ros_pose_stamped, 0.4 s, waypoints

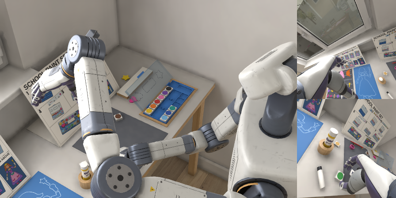R 508 -139 45, 0 0 -100, 74 -67 0, 42, tips 15 18 124, 24 76 126, 6 76 126, -10 40 66, -21 40 59. L 625 -9 518, 0 0 -100, -100 0 0, 96, tips 15 12 123, 21 -106 124, 4 -106 125, -13 -107 122, -28 -104 102. Base. Camera 204 746 1310, 16 -70 -69, -98 -21 -1
right_pose: {position: {x: 0.5083, y: -0.1392, z: 0.0448}, orientation: {x: 0.914, y: 0.406, z: -0.003, w: 0.000}}
right_gripper: {position: 0.0425}
right_thumb: {thumb_x: 0.0152, thumb_y: 0.0183, thumb_z: 0.1242}
right_index: {index_x: 0.0241, index_y: 0.0758, index_z: 0.1257}
right_middle: {middle_x: 0.0063, middle_y: 0.0759, middle_z: 0.1256}
right_ring: {ring_x: -0.0098, ring_y: 0.0399, ring_z: 0.0661}
right_little: {little_x: -0.0211, little_y: 0.0395, little_z: 0.0593}
left_pose: {position: {x: 0.6255, y: -0.0085, z: 0.5179}, orientation: {x: 0.708, y: -0.706, z: 0.000, w: 0.000}}
left_gripper: {position: 0.0960}
left_thumb: {thumb_x: 0.0151, thumb_y: 0.0120, thumb_z: 0.1231}
left_index: {index_x: 0.0211, index_y: -0.1057, index_z: 0.1242}
left_middle: {middle_x: 0.0040, middle_y: -0.1062, middle_z: 0.1253}
left_ring: {ring_x: -0.0125, ring_y: -0.1069, ring_z: 0.1215}
left_little: {little_x: -0.0281, little_y: -0.1044, little_z: 0.1022}
base: {forward: 0.0000, left: 0.0000, turn_left: 0.000}

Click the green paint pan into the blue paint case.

right_pose: {position: {x: 0.5116, y: -0.1359, z: 0.0134}, orientation: {x: 0.911, y: 0.413, z: -0.001, w: -0.001}}
right_gripper: {position: 0.0427}
right_thumb: {thumb_x: 0.0153, thumb_y: 0.0184, thumb_z: 0.1242}
right_index: {index_x: 0.0239, index_y: 0.0759, index_z: 0.1258}
right_middle: {middle_x: 0.0062, middle_y: 0.0757, middle_z: 0.1255}
right_little: {little_x: -0.0208, little_y: 0.0395, little_z: 0.0594}
left_pose: {position: {x: 0.6250, y: -0.0100, z: 0.5183}, orientation: {x: 0.708, y: -0.707, z: 0.000, w: 0.000}}
base: {forward: 0.0000, left: 0.0001, turn_left: 0.000}
